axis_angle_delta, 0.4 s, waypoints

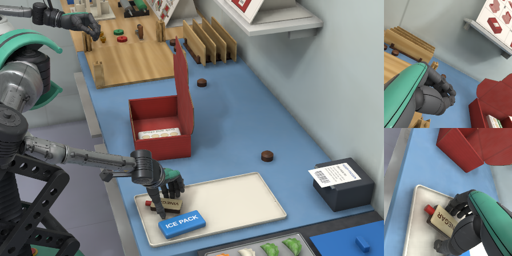R 246 -488 20, 15 -16 -98, 75 67 1, 59, tips 15 9 125, 21 83 125, 4 82 125, -12 83 121, -27 86 110. L 481 212 213, 1 -95 -31, -100 1 -7, 0, tips 15 -41 124, 21 -51 126, 4 -49 125, -13 -51 122, -28 -53 109. Base. Camera -424 -1422 975, 54 66 -53, 77 -64 -1

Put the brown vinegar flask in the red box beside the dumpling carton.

right position: -0.1 0.0 0.0; rotation: -0.52 0.84 -0.15 0.1; gripper: 4.7; thumb: 0.0 0.5 0.0; index: 0.0 -0.8 0.0; middle: 0.0 -0.8 0.0; ring: 0.0 -0.8 0.0; little: 0.0 -0.5 0.0
left position: 0.0 0.0 0.0; rotation: 0.66 -0.75 0.04 0.5; thumb: 0.1 -0.2 -0.1; index: 0.0 0.2 -0.1; middle: 0.0 0.1 0.0; ring: 0.0 0.0 0.0; little: 0.0 -0.1 0.0
base: 0.0 0.0 0.0
